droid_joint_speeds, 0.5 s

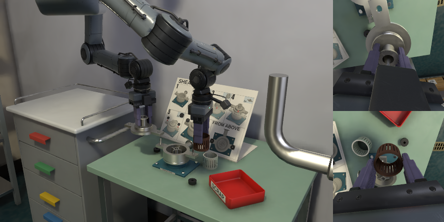R joints 47 28 -79 84 -73 -35 -13, 409 -135 164, 0 0 -100, -50 -87 0, 56. L joints -12 16 -52 111 4 -91 -13, 207 24 169, 0 0 -100, -89 -46 0, 37. Torso joints 688. Base. Camera 218 -1106 593, 7 94 -32, 100 -8 -1

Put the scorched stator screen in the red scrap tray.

[0.12, 0.12, 0.03, -0.47, 0.18, 0.29, -0.58, 0.47, 0.00, 0.00, 0.00, 0.00, 0.00, 0.00, 0.00, 0.79, 0.000, 0.000, 0.000, 0.000]
